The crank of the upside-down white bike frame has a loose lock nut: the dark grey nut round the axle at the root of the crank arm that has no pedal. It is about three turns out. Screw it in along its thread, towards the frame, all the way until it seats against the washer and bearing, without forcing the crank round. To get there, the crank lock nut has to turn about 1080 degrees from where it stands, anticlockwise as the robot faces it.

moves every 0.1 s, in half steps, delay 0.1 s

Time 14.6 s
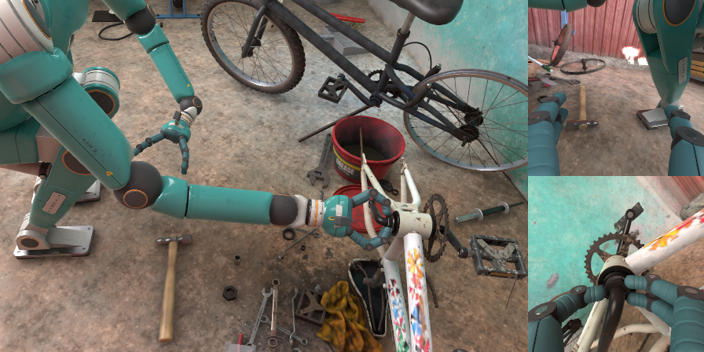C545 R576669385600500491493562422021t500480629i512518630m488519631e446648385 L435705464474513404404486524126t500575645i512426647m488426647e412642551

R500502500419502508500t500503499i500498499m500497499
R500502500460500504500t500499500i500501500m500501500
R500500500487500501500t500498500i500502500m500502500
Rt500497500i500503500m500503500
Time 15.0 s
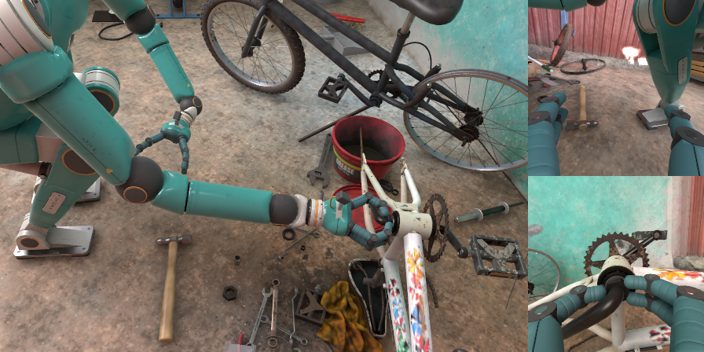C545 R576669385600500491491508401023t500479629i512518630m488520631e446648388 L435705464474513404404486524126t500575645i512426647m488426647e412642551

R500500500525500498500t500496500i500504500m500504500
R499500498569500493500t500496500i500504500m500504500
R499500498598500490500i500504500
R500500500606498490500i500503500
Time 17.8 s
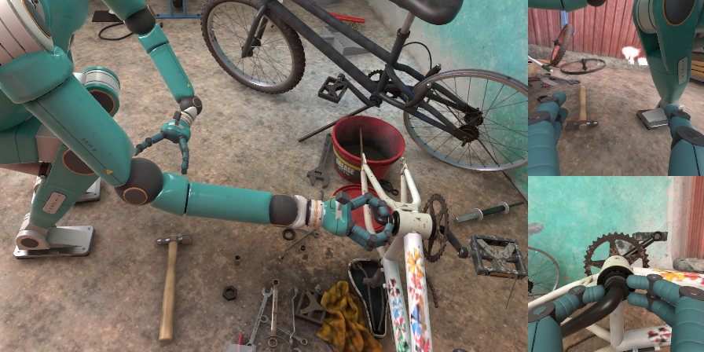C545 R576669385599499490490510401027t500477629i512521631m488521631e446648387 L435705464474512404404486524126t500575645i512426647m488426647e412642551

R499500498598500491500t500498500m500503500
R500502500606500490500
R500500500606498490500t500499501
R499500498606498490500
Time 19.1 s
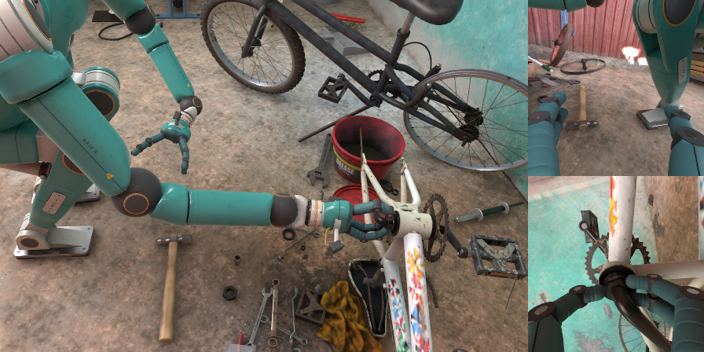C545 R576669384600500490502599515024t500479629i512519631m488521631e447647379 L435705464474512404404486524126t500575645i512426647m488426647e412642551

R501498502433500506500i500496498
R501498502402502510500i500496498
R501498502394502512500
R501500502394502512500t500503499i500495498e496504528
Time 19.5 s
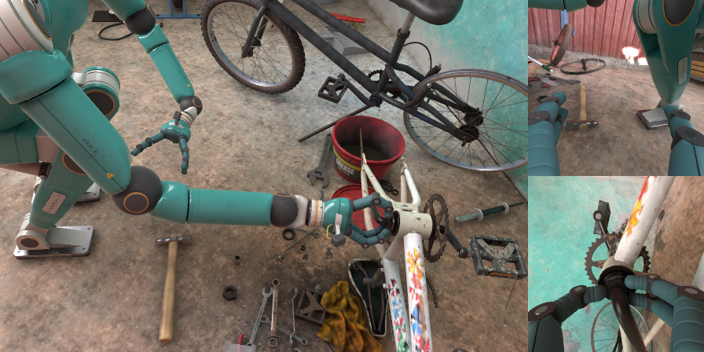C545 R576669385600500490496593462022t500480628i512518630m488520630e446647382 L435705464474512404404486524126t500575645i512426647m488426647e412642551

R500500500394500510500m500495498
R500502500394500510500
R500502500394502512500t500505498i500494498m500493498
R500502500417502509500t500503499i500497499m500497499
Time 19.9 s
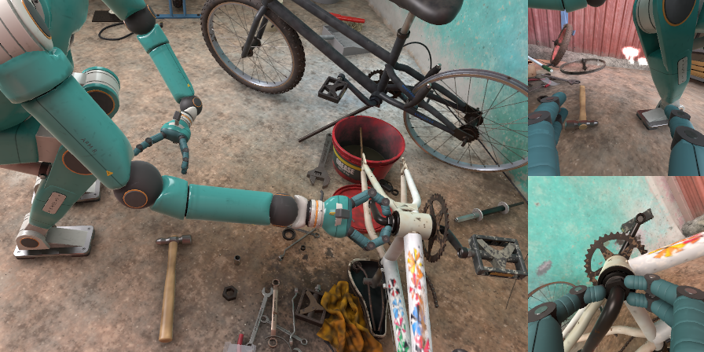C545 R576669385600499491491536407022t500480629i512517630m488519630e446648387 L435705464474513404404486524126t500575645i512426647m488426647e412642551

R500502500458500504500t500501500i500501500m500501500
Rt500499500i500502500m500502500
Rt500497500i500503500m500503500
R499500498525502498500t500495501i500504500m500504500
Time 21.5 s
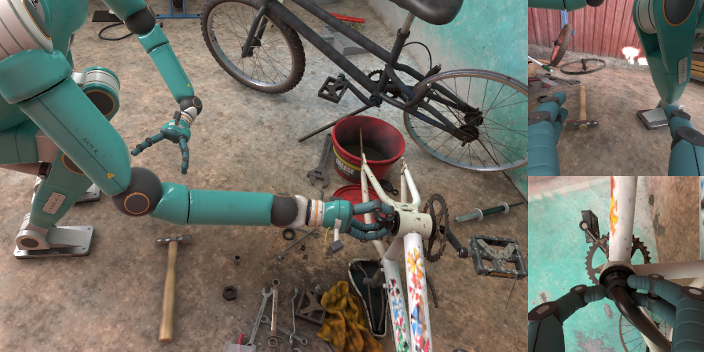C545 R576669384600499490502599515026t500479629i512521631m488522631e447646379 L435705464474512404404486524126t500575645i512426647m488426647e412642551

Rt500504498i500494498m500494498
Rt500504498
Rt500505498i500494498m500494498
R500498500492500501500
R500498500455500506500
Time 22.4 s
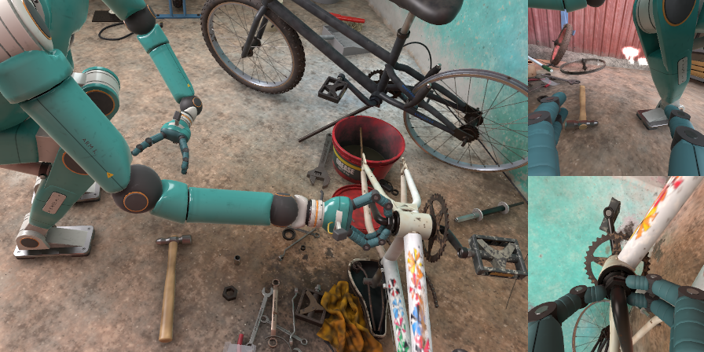C545 R576669385600500491496588453022t500480629i512519631m488519631e447647381 L435705464474512404404486524126t500575645i512426647m488426647e412642551

R500500500394502512500
R500500500394502512500
R500500500401500511500t500504498i500496498m500496498
R500500500436500507500t500501499i500499499m500499499
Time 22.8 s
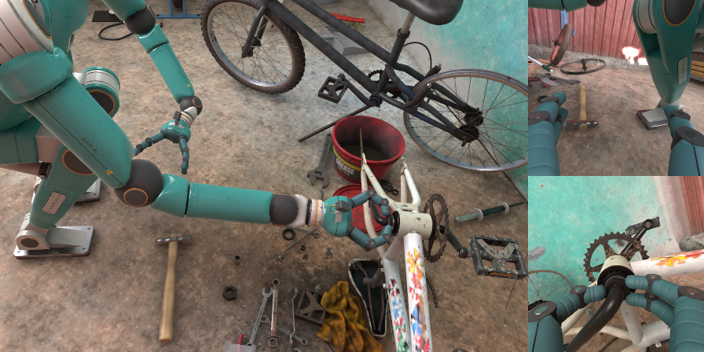C545 R576669385600500490491519402022t500480629i512519631m488519631e446648387 L435705464474512404404486524126t500575645i512426647m488426647e412642551

Rt500499500i500501500m500501500
R500500500496500500500t500498500i500502500m500502500
R499500498506500500500t500497500i500504500m500504500
R499498498546500496500t500496501i500505500m500504500
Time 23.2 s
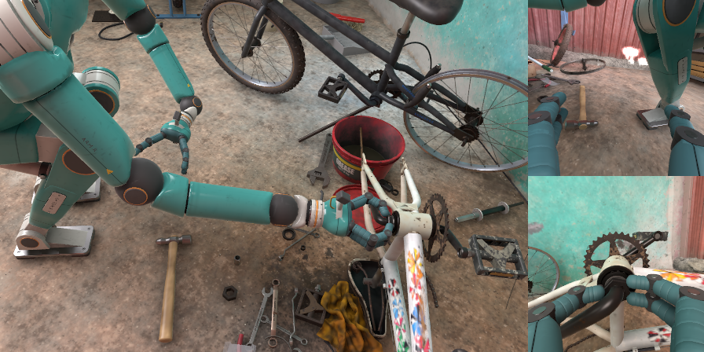C545 R576669385600500490491510401027t500477629i512521631m488521631e446648387 L435705464474512404404486524126t500575645i512426647m488426647e412642551

R500498500588500492500t500496501m500504500
R500500500604500489500t500497500i500502500m500502500
R500502500606498490500t500499500m500502500e501498487
R500502500606498490500m500501500
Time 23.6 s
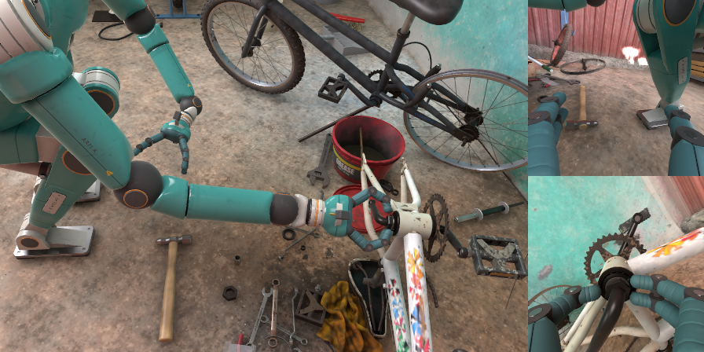C545 R576669385600500490494574433034t500474629i512525631m488524631e446648384 L435705464474512404404486524126t500575645i512426647m488426647e412642551

R499498498608500488500t500506500i500496500m500495500
R499498498608500488500i500495500
R500500500600498491500i500495500m500495500
R500500500560498494500t500503500i500495500m500499500
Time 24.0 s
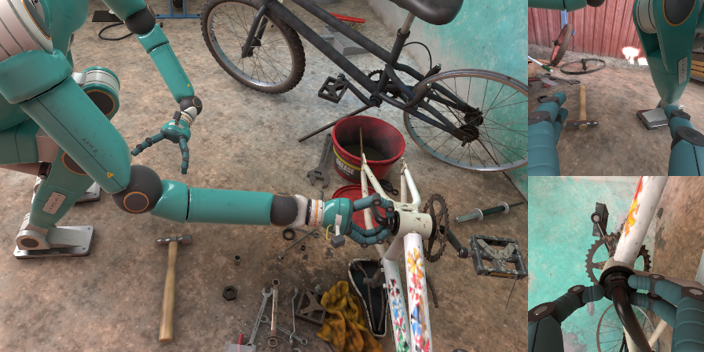C545 R576669385600500490501600506025t500479629i512521631m488521631e447647380 L435705464474512404404486524126t500575645i512426647m488426647e412642551

R500500500521500498500i500498500
Rt500502500i500500499
Rt500499499i500498499m500497499
Rt500501498i500496498m500495498
R500498500492500501500t500504497i500494497m500493497
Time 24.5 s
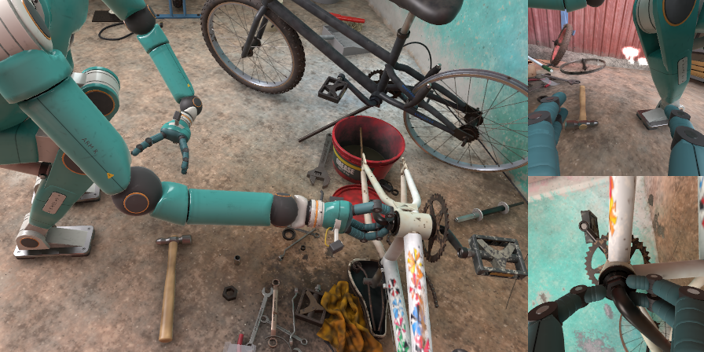C545 R576669384600500490502599515024t500480629i512520631m488521631e447647380 L435705464474512404404486524126t500575645i512426647m488426647e412642551

R500498500454500504500i500495498
R501498502414500508500t500504499i500495499
R501500502398502510500t500503499m500495498
R501500502394502512500
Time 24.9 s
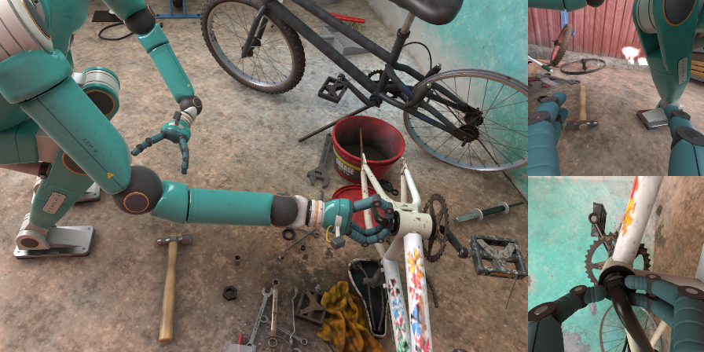C545 R576669385600500490498596472022t500480628i512518630m488520631e447647382 L435705464474512404404486524126t500575645i512426647m488426647e412642551

R501500502392500512500t500504498i500495498m500494498
R500500500394500510500t500505498
R500500500394502510500
R500502500401502511500t500504498i500497498m500496498
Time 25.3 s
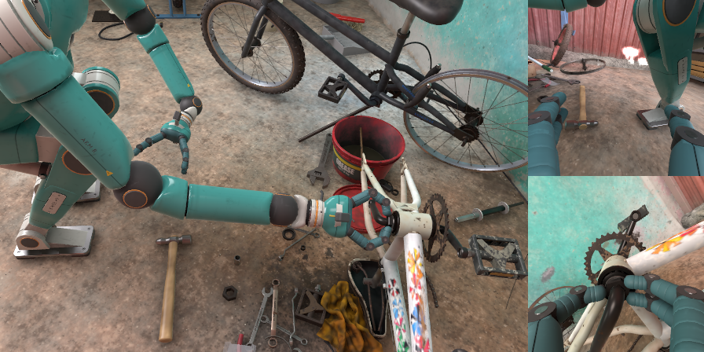C545 R576669385600499491492545411021t500480629i512517630m488519631e446648386 L435705464474512404404486524126t500575645i512426647m488426647e412642551

R500502500438502507500t500501499i500499499m500499499
R499500498477500503500t500499500i500501500m500501500
Rt500498500i500502500m500502500
R500502500508500499500t500497500i500504500m500504500
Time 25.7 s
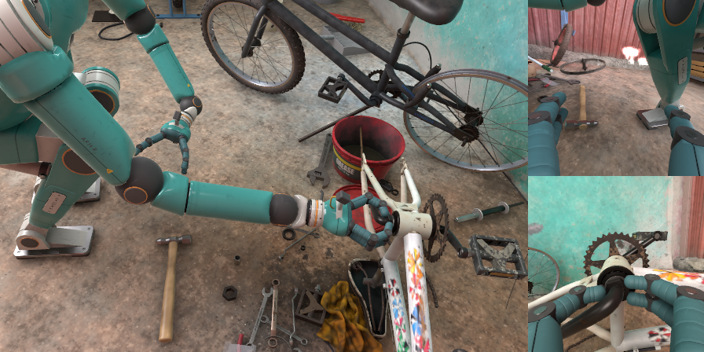C545 R576669385600500491491508401023t500479628i512518630m488520631e446648388 L435705464474512404404486524126t500575645i512426647m488426647e412642551

R500502500545500494500t500496500i500505500m500505500
R500498500585500490500t500496501i500506500
R500498500605500491500i500504500m500502500
R500498500608500489500
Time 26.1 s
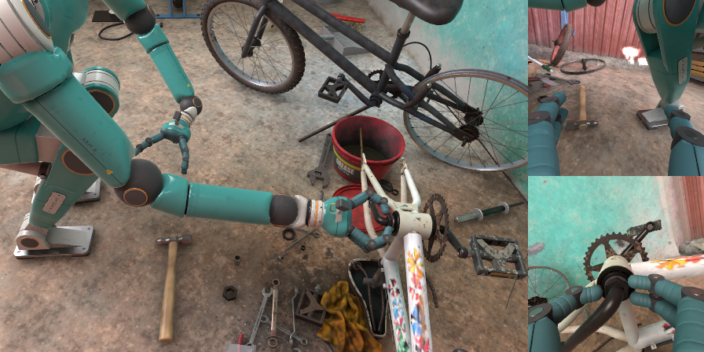C545 R576669385600500490492550414033t500475629i512524631m488525631e446648385 L435705464474512404404486524126t500575645i512426647m488426647e412642551

R499500498608498488500
R499500498606498488500t500507500i500496500m500495500
R499500498606498490500i500495500
R500498500600498491500i500495500m500495500
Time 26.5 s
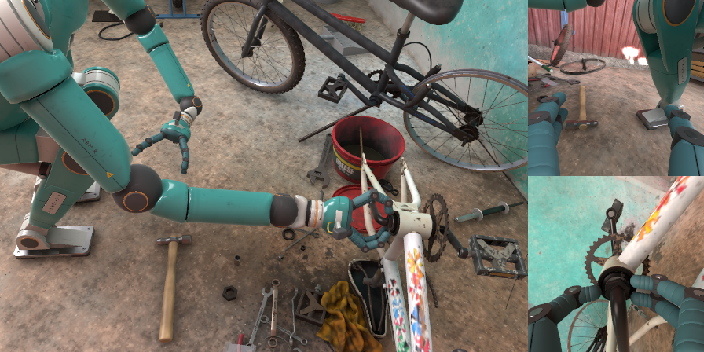C545 R576669385600499490497595467032t500475629i512524631m488524631e447647381 L435705464474513404404486524126t500575645i512426647m488426647e412642551

R502498499562500493500i500495500m500500499
Rt500497499i500499499m500499499
R500500500t500500499i500498499m500497499
R500500500500500500500t500502498i500497498m500496498
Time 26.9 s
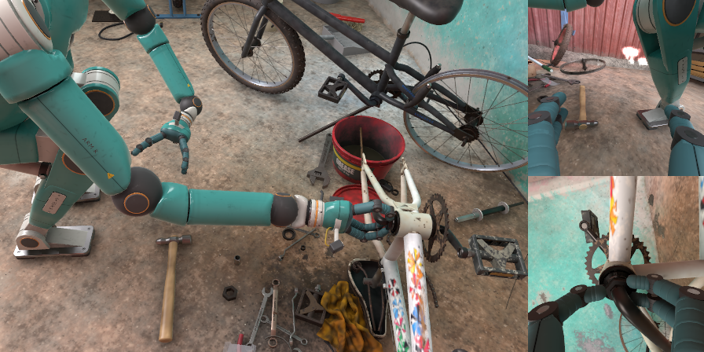C545 R576669384600500490502599515025t500479629i512521631m488522631e447646379 L435705464474512404404486524126t500575645i512426647m488426647e412642551

Rt500501499i500498499m500497499
R500498500492500501500t500502499i500497499m500496499
R500498500455500506500
R501498502415500510500t500503500i500496499m500496499
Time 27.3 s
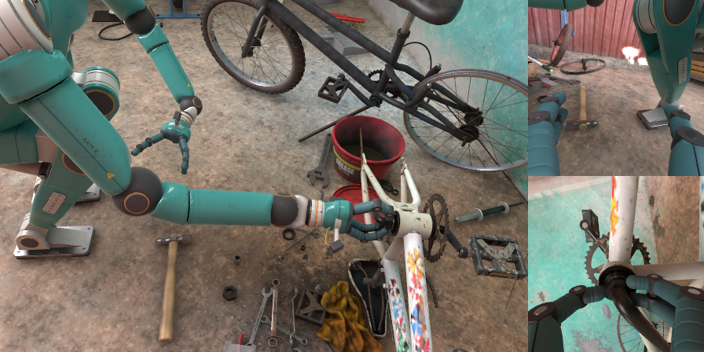C545 R576669385600500490500600500023t500480628i512520630m488520630e447647380 L435705464474512404404486524126t500575645i512426647m488426647e412642551

R500498500398502510500i500495499m500496499
R500500500394502510500t500503499i500495498
R500500500392500511500t500504499i500494498m500495498
R500500500394500510500t500505498
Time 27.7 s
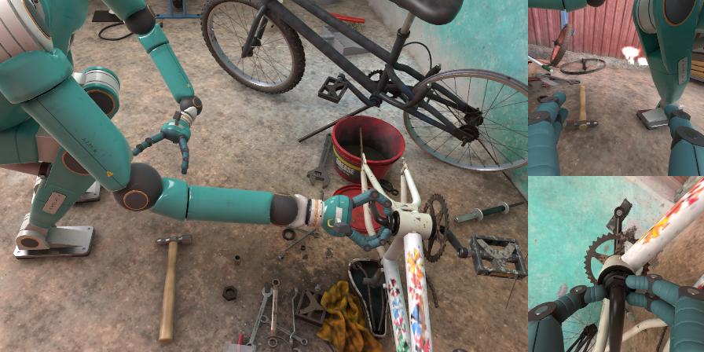C545 R576669385600500490493570429022t500480629i512520631m488519631e446648384 L435705464474512404404486524126t500575645i512426647m488426647e412642551

R500500500394502512500
R500500500401502511500t500504498i500496498m500496498
R500500500438500507500t500501499i500499499m500499499
R499500498477500503500t500499500i500501500m500501500
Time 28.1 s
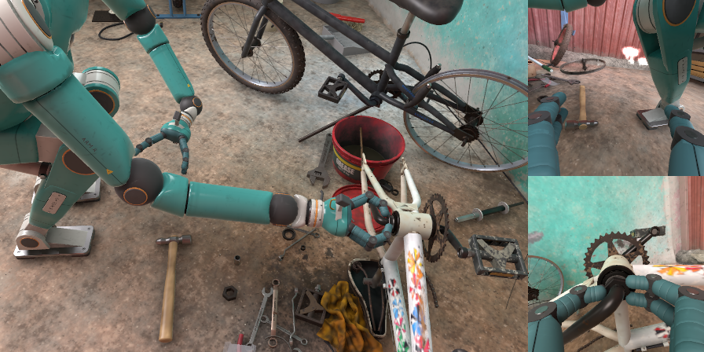C545 R576669385600500491491510401022t500480629i512520631m488519631e446648387 L435705464474512404404486524126t500575645i512426647m488426647e412642551

Rt500498500i500502500m500503500
R500500500508500499500t500497500i500504500m500504500
R500500500545500494500t500496500i500505500m500504500
R500500500586500492500t500496500m500503500
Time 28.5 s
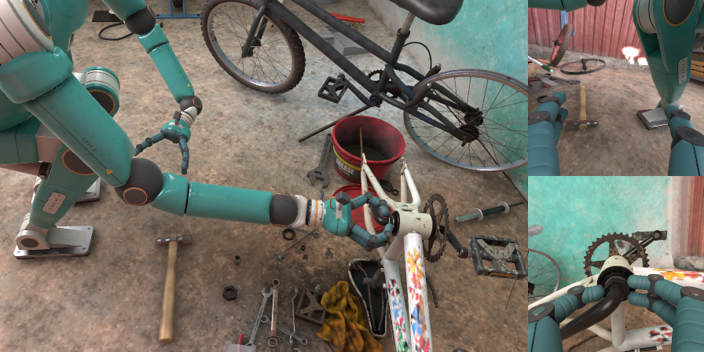C545 R576669385600499490491523403029t500476629i512523631m488523631e446648386 L435705464474512404404486524126t500575645i512426647m488426647e412642551

R500500500605498491500i500502500m500503500
R500498500606498490500
R499500498606500490500t500500501m500501500
R500498500606500488500t500506501i500496500m500495500
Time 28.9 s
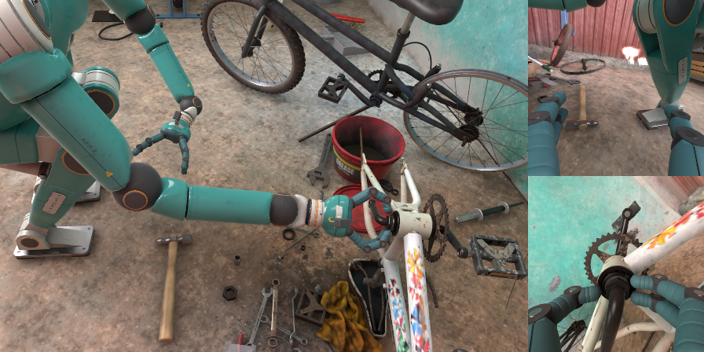C545 R576669385600500490495586449034t500474629i512525631m488525631e446647382 L435705464474512404404486524126t500575645i512426647m488426647e412642551

R500500500608500488500i500495500
R501500497600498491500i500495500m500494500
R499500498562498493500i500495500m500494500
R500500500t500497500i500495500m500499499
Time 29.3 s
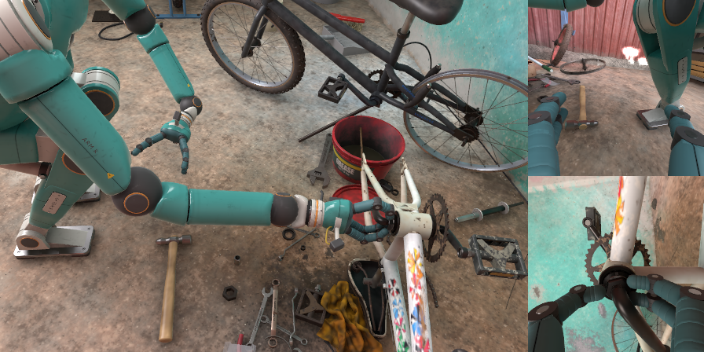C545 R576669384600500490501599511024t500479630i512520631m488521631e447646379 L435705464474512404404486524126t500575645i512426647m488426647e412642551

Rt500497500i500499500m500498499
Rt500501498i500499499m500497498
Rt500504498i500497498m500495498
R500498500494500500500t500506497i500495497m500494497
R500498500457500505500t500503499i500496498m500495498
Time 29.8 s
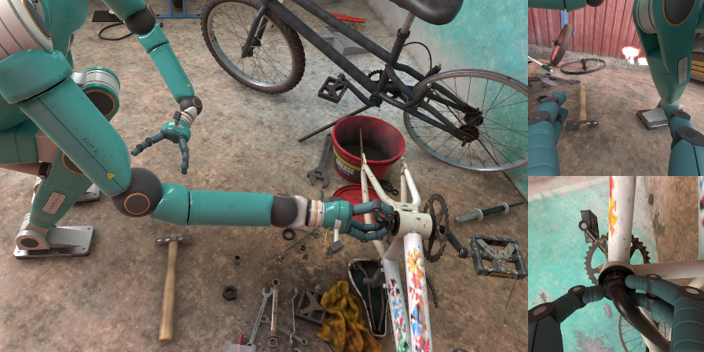C545 R576669385600500490502599514023t500480628i512519631m488520631e447646378 L435705464474512404404486524126t500575645i512426647m488426647e412642551

R501498502415502510500t500503499m500494498
R499498503396502511500
R499500503392500511500i500495498
R500500500392500511500t500504499
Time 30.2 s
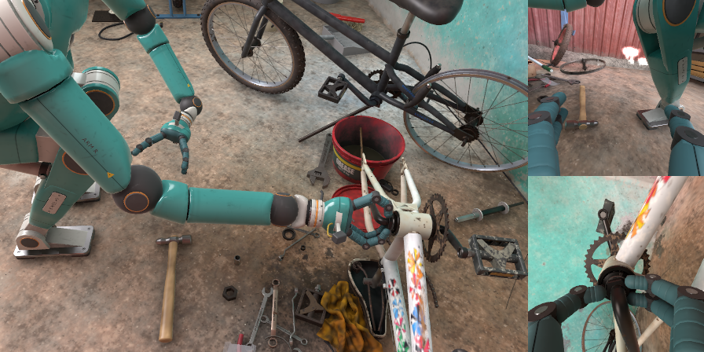C545 R576669385600500490496588453022t500480628i512519631m488519631e447647382 L435705464474512404404486524126t500575645i512426647m488426647e412642551

R500500500394502512500t500505498i500494497m500493497
R500500500394502512500
R500502500400502509500t500504498i500496498m500495498
R499502498438502507500t500501499i500499499m500498499
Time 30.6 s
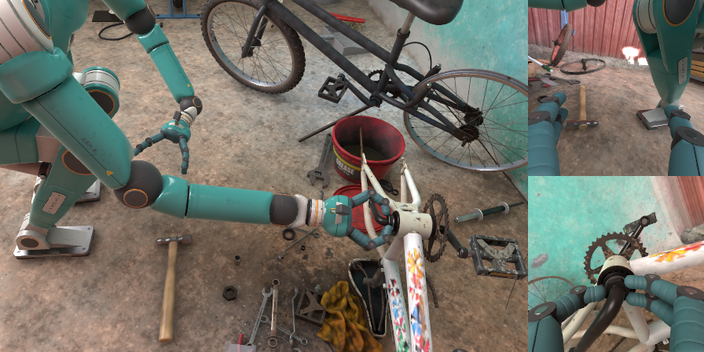C545 R576669385600500491491527404022t500480629i512518631m488519631e446648386 L435705464474512404404486524126t500575645i512426647m488426647e412642551

R499500498477500503500t500499500i500501500m500501500
Rt500498500i500503500m500502500
R500500500508500499500t500497500i500504500m500504500
R500500500546500496500t500496501i500505500m500505500
